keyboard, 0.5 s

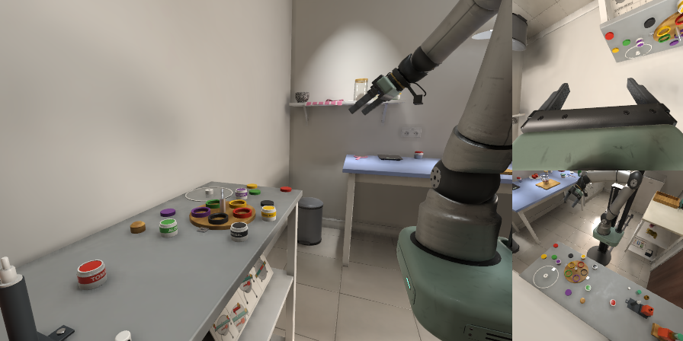R 348 -20 853, -60 63 50, -66 -3 -75, 110. Base. Camera 288, 0 21 98, 100 1 0

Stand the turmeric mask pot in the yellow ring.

B 39 0 0.0
